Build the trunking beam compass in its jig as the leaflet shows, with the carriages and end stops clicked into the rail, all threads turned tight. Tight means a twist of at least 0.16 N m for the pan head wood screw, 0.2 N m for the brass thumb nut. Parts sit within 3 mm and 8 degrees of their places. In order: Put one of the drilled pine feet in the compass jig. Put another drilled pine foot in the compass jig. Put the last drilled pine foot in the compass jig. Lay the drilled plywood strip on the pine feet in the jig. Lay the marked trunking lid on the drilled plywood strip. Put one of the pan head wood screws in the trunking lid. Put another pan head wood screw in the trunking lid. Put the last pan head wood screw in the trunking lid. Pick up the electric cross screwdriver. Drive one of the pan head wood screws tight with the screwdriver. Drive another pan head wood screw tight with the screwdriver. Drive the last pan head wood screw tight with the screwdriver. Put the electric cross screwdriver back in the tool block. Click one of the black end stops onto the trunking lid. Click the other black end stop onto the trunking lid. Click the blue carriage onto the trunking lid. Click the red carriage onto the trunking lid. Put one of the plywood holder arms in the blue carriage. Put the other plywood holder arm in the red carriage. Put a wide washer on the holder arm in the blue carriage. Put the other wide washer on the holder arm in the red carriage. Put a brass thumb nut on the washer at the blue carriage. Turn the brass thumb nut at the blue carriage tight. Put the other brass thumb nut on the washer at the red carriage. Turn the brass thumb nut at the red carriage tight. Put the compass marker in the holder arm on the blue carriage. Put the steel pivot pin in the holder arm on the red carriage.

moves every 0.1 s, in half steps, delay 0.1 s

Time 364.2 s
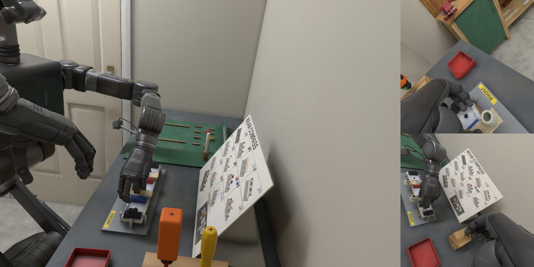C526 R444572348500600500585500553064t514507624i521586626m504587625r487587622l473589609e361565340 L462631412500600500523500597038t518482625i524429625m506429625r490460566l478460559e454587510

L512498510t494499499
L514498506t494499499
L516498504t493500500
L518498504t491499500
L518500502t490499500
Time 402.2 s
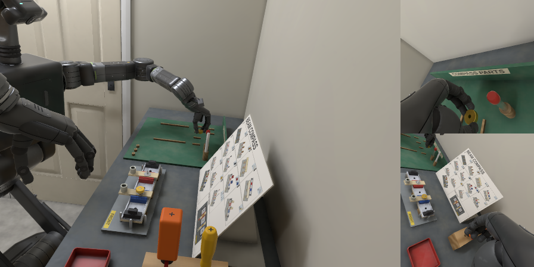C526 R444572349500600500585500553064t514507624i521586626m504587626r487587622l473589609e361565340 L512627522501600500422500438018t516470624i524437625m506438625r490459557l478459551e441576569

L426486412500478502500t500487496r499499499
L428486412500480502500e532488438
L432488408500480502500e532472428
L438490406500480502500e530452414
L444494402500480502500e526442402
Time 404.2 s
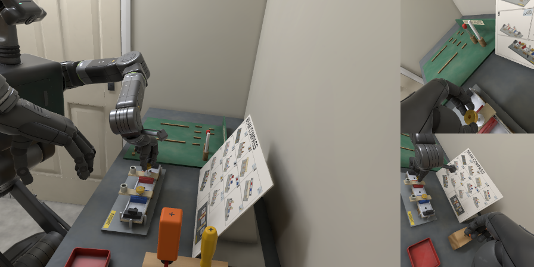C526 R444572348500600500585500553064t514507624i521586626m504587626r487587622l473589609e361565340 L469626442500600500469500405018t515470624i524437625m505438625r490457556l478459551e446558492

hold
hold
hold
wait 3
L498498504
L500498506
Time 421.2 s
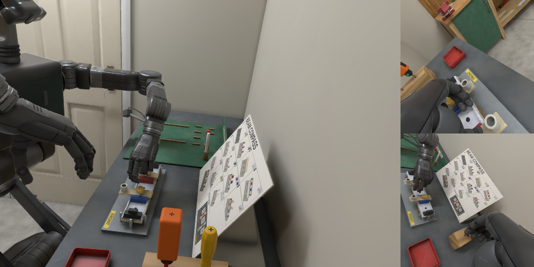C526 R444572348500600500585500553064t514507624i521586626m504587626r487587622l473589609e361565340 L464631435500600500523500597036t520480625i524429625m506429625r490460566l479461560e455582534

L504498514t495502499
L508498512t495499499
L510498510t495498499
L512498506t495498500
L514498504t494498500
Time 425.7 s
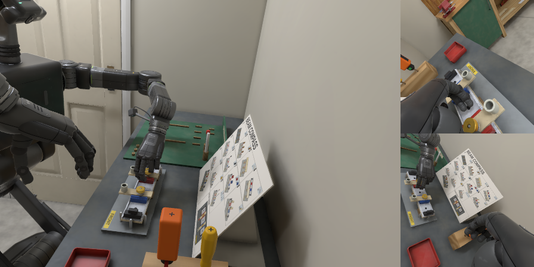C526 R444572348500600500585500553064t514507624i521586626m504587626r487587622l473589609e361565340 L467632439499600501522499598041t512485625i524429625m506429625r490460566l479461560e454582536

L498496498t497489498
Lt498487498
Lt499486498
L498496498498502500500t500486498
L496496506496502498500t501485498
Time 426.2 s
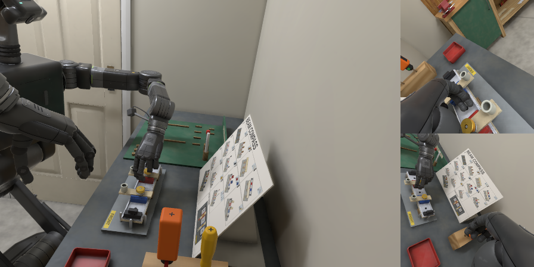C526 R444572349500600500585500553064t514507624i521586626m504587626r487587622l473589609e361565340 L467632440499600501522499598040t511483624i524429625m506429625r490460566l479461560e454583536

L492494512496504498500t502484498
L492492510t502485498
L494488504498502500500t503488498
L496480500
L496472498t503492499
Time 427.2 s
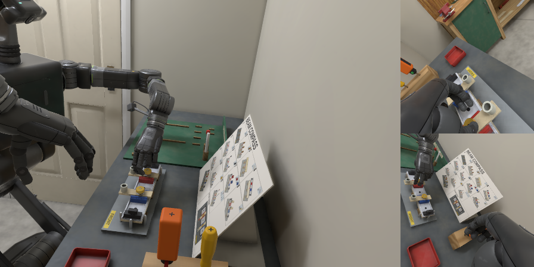C526 R444572348500600500585500553064t514507624i521586626m504587626r487587622l473589609e361565340 L466628441500600499524501597026t515470623i524429625m506429625r490460566l479461560e454581539

L498496502500482500500t500505501i500501500m500501500
L502490502500452500500t500504501
L506486504500426500500
L506490506500418500500
L506494506500416500500
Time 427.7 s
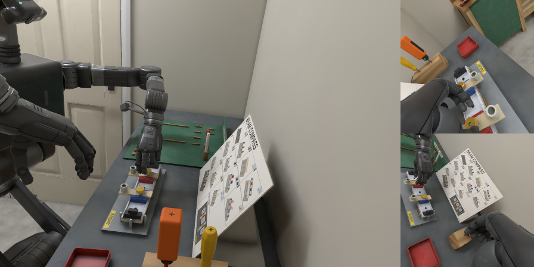C526 R444572348500600500585500553064t514507624i521586626m504587625r487587622l473589609e361565340 L467626441500600500495500600032t515476624i524430625m506429625r490460566l479461560e453577542

L506498504500412500500
L508498502500410500500
L508502502500406500500
L504506502500398500500
L502510502500394500500
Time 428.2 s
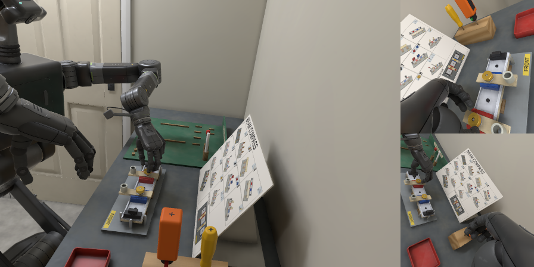C526 R444572348500600500585500553064t514507624i521586626m504587626r487587622l473589609e361565340 L469626442500600500426500568032t515477624i524430625m506429625r490460566l479461560e454572538

L500510502500394500500e508500406
L498514502502412500500e502500412
L496518502502438500500
L498514502502466500500
L498508504502486500500
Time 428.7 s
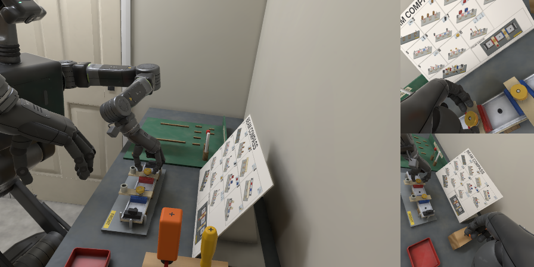C526 R444572348500600500585500553064t514507624i521586626m504587626r487587622l473589609e361565340 L469630442500600500400500495032t515477624i524430625m506429625r490460566l479461560e455573519

hold
hold
hold
L500500504t500496500i500503500m500504500
L502500506t500495500i500504500m500505500
Lt500495500i500504500m500505500
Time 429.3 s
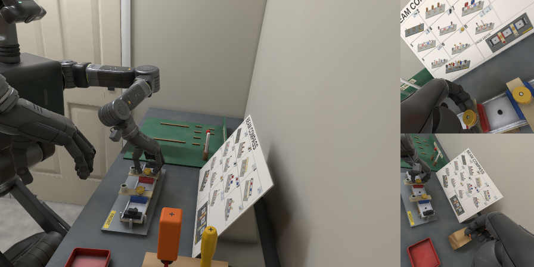C526 R444572348500600500585500553064t514507624i521586626m504587626r487587622l473589609e361565340 L469631442500600501401501489028t515475624i524431625m506431625r490460566l479461560e455574517

L500498504t500495500i500504500m500505500
L502498504t500501500i500504500m500505500
Lt500501500i500504500m500505500
Li500505500m500505500
L500498502498502500500i500505500m500503500
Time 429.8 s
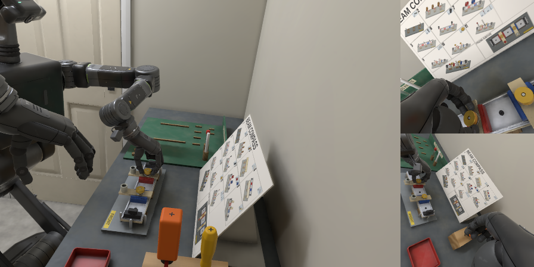C526 R444572348500600500585500553064t514507624i521586626m504587625r487587622l473589609e361565340 L470631442500600501401500489022t515475625i524437625m506438626r490460566l479461560e455574518

L498498502498512500500i500505500m500500499
L498498502500526500500i500505500
L498498502500534500500t500490498i499503499m500505498
L498498502500534500500t501477493i498509496m499511496r500500497l500500498
L498498502500534500500t502472491i497511495m499513495
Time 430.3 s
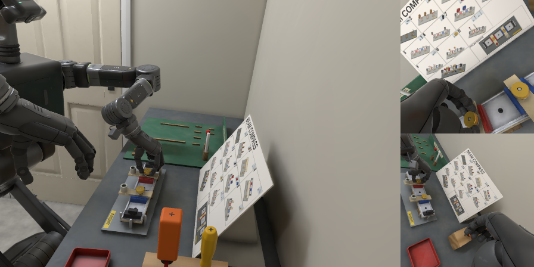C526 R444572348500600500585500553064t514507624i521586626m504587626r487587622l473589609e361565340 L470631442500600500400500503020t516475625i524441626m506440625r490460566l479461560e455574522

L500498502500534500500i498512495r500500497l501500497
L500498502498534500500m500512495r500500497l501499497
L500498502498534500500t501471490i498513495m500513494r500500497e498496530
L498496502500534500500t501469489i497514495r500500497l500500498
L498496502500534500500t501469488m499514493r500500497l500500498
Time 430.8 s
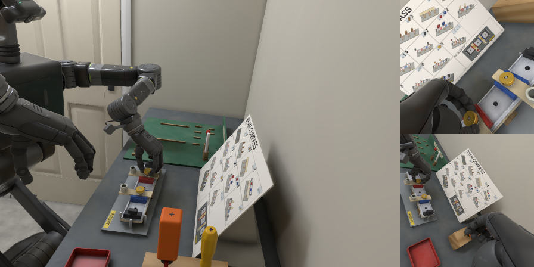C526 R444572348500600500585500553064t514507624i521586626m504587626r487587622l473589609e361565340 L470631442500600500406500533017t516473625i524442625m506441625r490460561l479460555e455574529

L500498500498534500500t502466486i497516493m499516492l500500498
L500498502498534500500r500499497l500499498
L500496502500522500500l500499498
Lt502466486
hold
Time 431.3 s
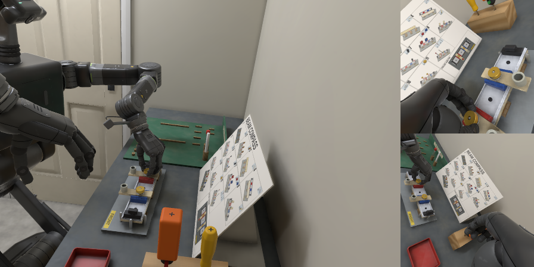C526 R444572348500600500585500553064t514507624i521586626m504587626r487587622l473589609e361565340 L470631442500600501419500558016t516473625i526442625m507441625r490459557l478459552e454574535

Lr500499499l500499499
hold
L498498502498508500500
L498498502498522500500r499498499
L498498502500534500500
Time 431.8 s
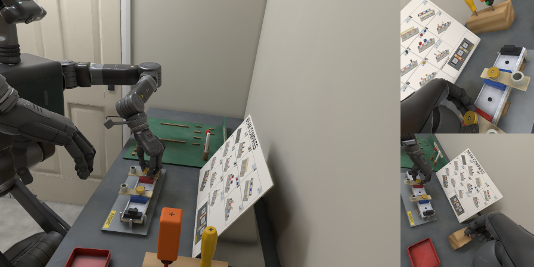C526 R444572348500600500585500553064t514507624i521586626m504587625r487587622l473589609e361565340 L470631442500600500420500559016t516473625i525442625m507441625r490458556l478458551e454574536

L498498502500538500500e496496520
L498496502500530500500
L498496502498516500500
hold
hold
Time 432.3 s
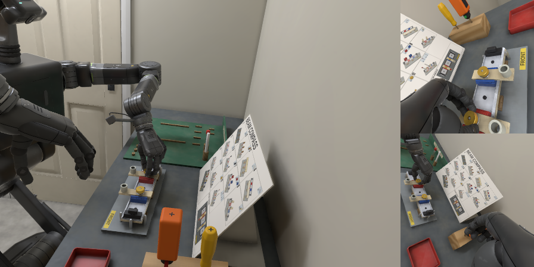C526 R444572348500600500585500553064t514507624i521586626m504587626r487587622l473589609e361565340 L470631442500600500437500578016t515473625i525442625m507441625r490457556l478458551e453574540

L498498502500516500500
L498498502502532502500
L498498502500538502500
L498496502498536500500
L500496502498524500500
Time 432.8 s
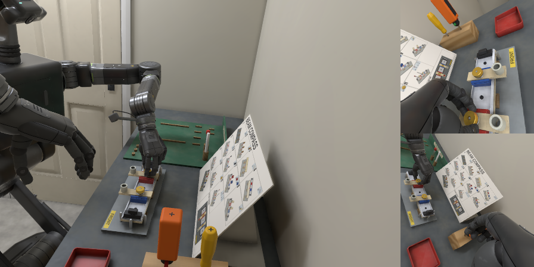C526 R444572348500600500585500553064t514507624i521586626m504587626r487587622l473589609e361565340 L469631442500600500455500589016t515473625i525442625m507441625r490457556l478458551e453575542

hold
hold
hold
L498498502500516500500t504465485i495516493m498517491
L498498502500532500500
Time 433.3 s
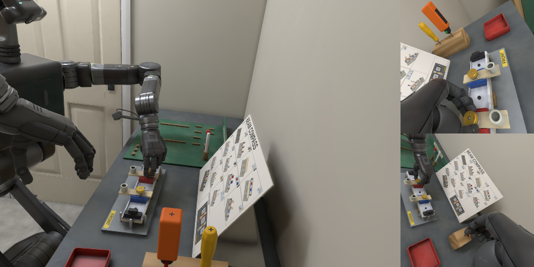C526 R444572348500600500585500553064t514507624i521586626m504587625r487587622l473589609e361565340 L470631442500600500461500592016t515473625i526442625m507441625r490457556l478458551e453575542

L498498502500538500500
L498496502500536500500e502506494
L498496502500524500500t501466486
hold
Lt498467486i497518492
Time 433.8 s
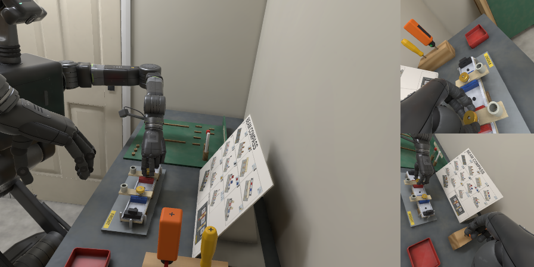C526 R444572348500600500585500553064t514507624i521586626m504587625r487587622l473589609e361565340 L469631442500600501487499599014t519472624i524441625m502444624r490457556l478458551e453577542

hold
hold
L498496502500516500500
L498496502500532500500t497467487m503515492
L498498502498540500500
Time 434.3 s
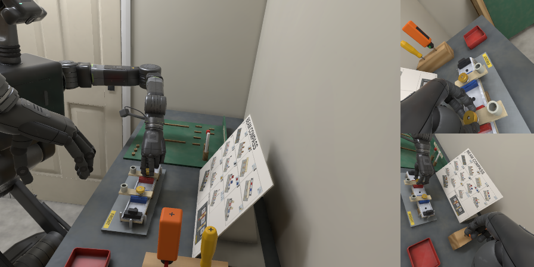C526 R444572348500600500585500553064t514507624i521586626m504587626r487587622l473589609e361565340 L469631442500600501495499600014t518471624i525442625m502443624r490457556l478458551e453579541

L498498502498538500500
L498498502500524500500
L498496502500510500500
hold
hold
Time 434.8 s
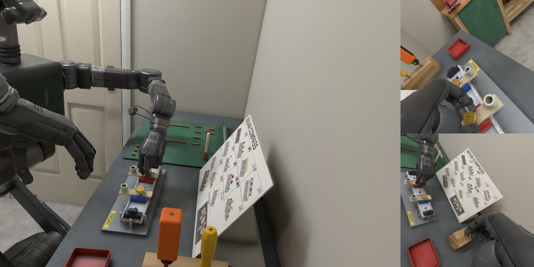C526 R444572348500600500585500553064t514507624i521586626m504587626r487587622l473589609e361565340 L469631442500600500516500599015t516472625i525442625m504442625r490457556l478458551e454581539

L500498502500514500500
L498498502500530500500
L498498502500538500500e504506474
L498496502500536500500
L498496502500524500500
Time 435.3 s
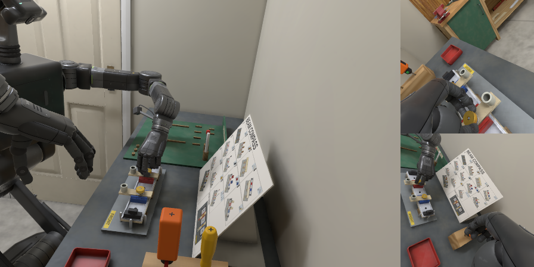C526 R444572348500600500585500553064t514507624i521586626m504587625r487587622l473589609e361565340 L469631442500600500532500595015t515472624i525443625m504441625r490457556l478458551e454583537

hold
hold
hold
L498498502500516498500
L498498502500532498500
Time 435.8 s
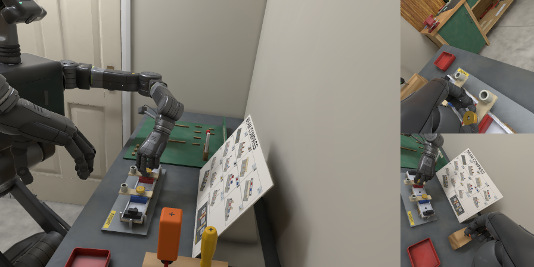C526 R444572348500600500585500553064t514507624i521586626m504587626r487587622l473589609e361565340 L469631442500600500542500591015t515472625i525443625m504441625r490457556l478458551e454583535

L498498502500540500500
L500496502500538500500
L500496502500526500500
Lt499467486i495517493m501518490
hold
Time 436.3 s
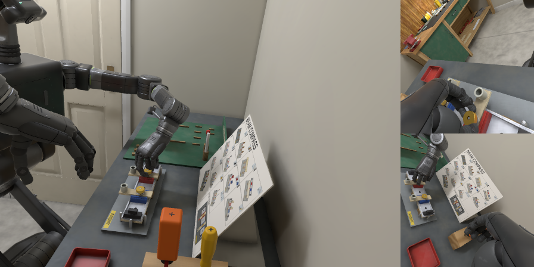C526 R444572348500600500585500553064t514507624i521586626m504587626r487587622l473589609e361565340 L469631442500600500565500576015t515472625i525443625m504441625r490457556l478458551e455585528

hold
Lt503466486i495516493m497516492
Lt507466487m496515493
L502498502500492500500t504482495i498507497m498508497
L502498502500478500500t501500500i501501500m501501500
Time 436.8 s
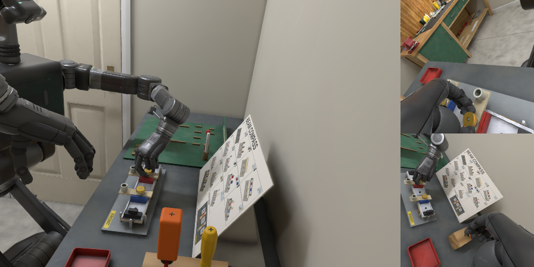C526 R444572348500600500585500553064t514507624i521586626m504587626r487587622l473589609e361565340 L468631442500600500566500575016t508473624i523443625m508440625r490457556l478458551e455585528

L504498502500472498500t500501500i501500500m502500500e498490526
L504498504500472498500t500502500i501499500m501499500
L504498506500478500500i501499499m501499499
Lt501502500i500499499m501498499
Lt503506500i500490500m500491499r500502504l500501503
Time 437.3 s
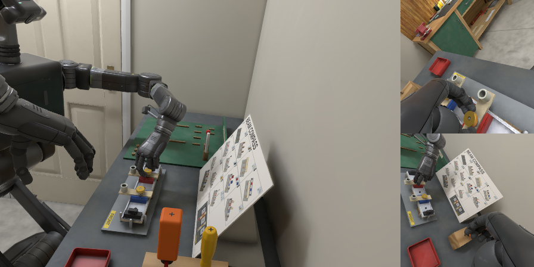C526 R444572348500600500585500553064t514507624i521586626m504587626r487587622l473589609e361565340 L469631442500600500551500586021t509475624i525440625m510437626r490457556l478458551e455584532

L500498502t504504500i499488500m498490499
Lt504501500i498488500m497492500r500502507l501502506
Li499496500m497498500l501501503
Lt502498500i499501500m498502500r500500504l500500503
Lm499502500r500500502l500500502
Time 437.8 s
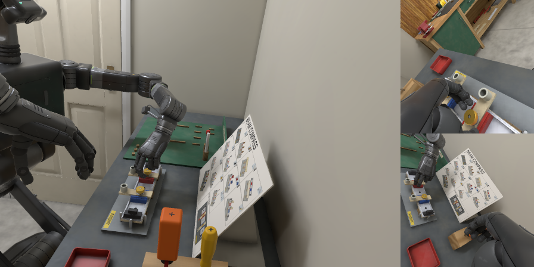C526 R444572348500600500585500553064t514507624i521586626m504587626r487587622l473589609e361565340 L469631442500600500549500587037t514479624i524427625m507427625r490459562l478460556e455584533

Lr500500502
L498498504500498500500t501499500m500501500r500501502l501501502
L498498504500494500500t501496500
L500498502500484500500t500499500r500500501
L500498502500456498500t500496500i500502500m500502500
L498498502500430498500t500502500i500501500m500500501e492468548
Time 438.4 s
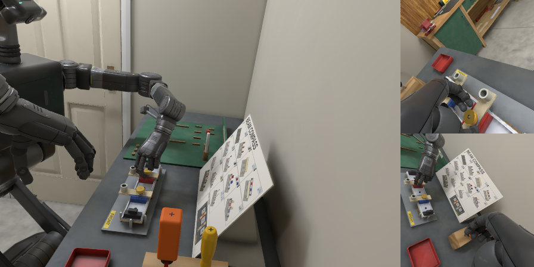C526 R444572348500600500585500553064t514507624i521586626m504587626r487587622l473589609e361565340 L469631442500600500545500590031t515475624i524429625m506429625r490460566l479461559e454584534

L498498504500420500500e492450542
L498496504498422500500m500499500
L498498502498422500500t500501500
L498498502500422500500e498484506
L498498502500422500500
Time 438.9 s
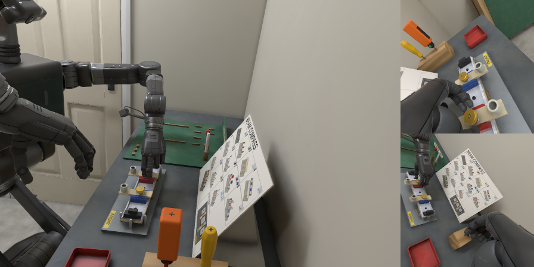C526 R444572348500600500585500553064t514507624i521586626m504587626r487587622l473589609e361565340 L469631442500600501475500597032t515477624i524430625m506429625r490460566l479461559e453573543

L500498502500416500500
L500498502500408500500
L498498500500402500500
L498496500500398498500
L500496502500394498500e508496410
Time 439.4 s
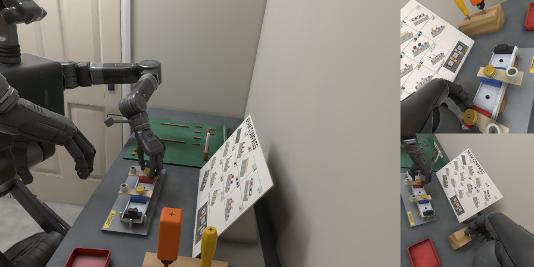C526 R444572348500600500585500553064t514507624i521586626m504587626r487587622l473589609e361565340 L469631442499600501419499559032t515477624i524430625m506429625r490460566l479461559e454572536

L500498502500394500500
L498500504502416500500
L498500504502456500500
L498498504
hold
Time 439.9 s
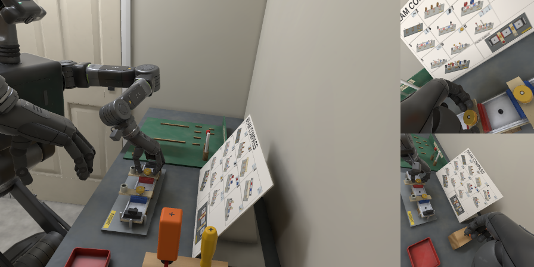C526 R444572348500600500585500553064t514507624i521586626m504587626r487587622l473589609e361565340 L469631442500600500401500489032t515477624i524430625m506429625r490460566l479461559e455573518

hold
hold
hold
Lt500496500i500503500m500505500
L500498502
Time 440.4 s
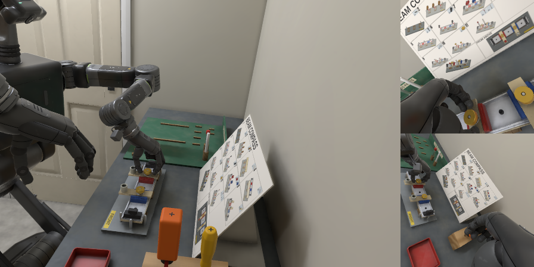C526 R444572348500600500585500553064t514507624i521586626m504587625r487587622l473589609e361565340 L469631442500600500401500488032t515477624i524430625m506429625r490460566l479461559e455573518

Lt500496500i500503500m500505500
L502498502t500496500i500503500m500505500
Lt500499500i500503500m500505500
Lt500501500i500503500m500505500
Li500504501m500501500
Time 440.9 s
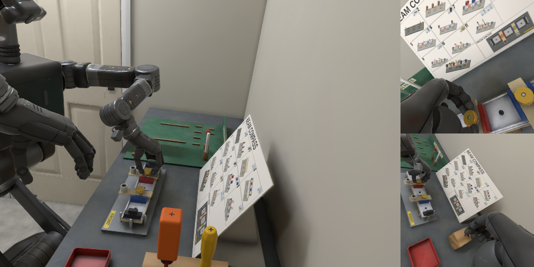C526 R444572348500600500585500553064t514507624i521586626m504587625r487587622l473589609e361565340 L470631442500600500401500488022t515473624i524435625m506437625r490460566l479461559e455573518

L502498502500504500500
L500498502500514500500i500505500m500499500
L498498502500526500500i500507500e500490520
L498498504500532500500
L498498504500534500500t500492498i499504498m500504498
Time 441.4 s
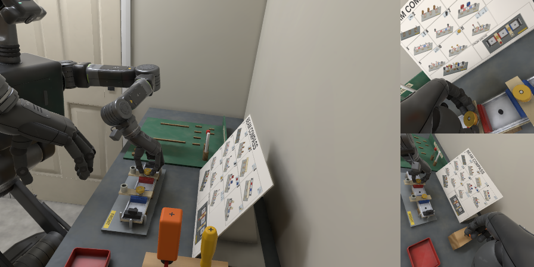C526 R444572348500600500585500553064t514507624i521586626m504587626r487587622l473589609e361565340 L470631442500600501400500497022t515475624i524440626m507437626r490460566l479461559e455572520

L498500502500534500500t501478494i498509495m499510496r500500497l500499498
L498500502500536500500t502467488i497515493m499515493l501500497
L500498504498536500500t502466487i497516493m499515493r500500497l501500497
L500498504498534500500i497516493r500500497l501499498
L500498504500534500500m499515493l501500498
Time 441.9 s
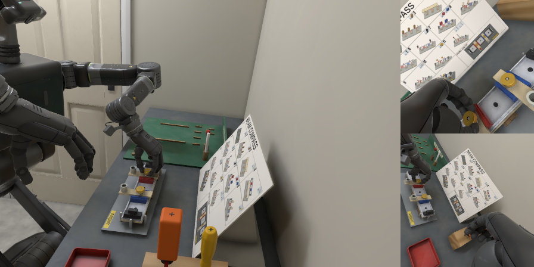C526 R444572348500600500585500553064t514507624i521586626m504587626r487587622l473589609e361565340 L470631442500600500405500531016t517472624i524442625m506440625r490460563l479461556e455573529

L500498504500534500500r500500497l500500498
L502498504500534500500t501468487i496515494l500500498e496496528
L502498504498532500500r500499497l500500498
L502498504498520500500
Lt500468487r500499498l500499498
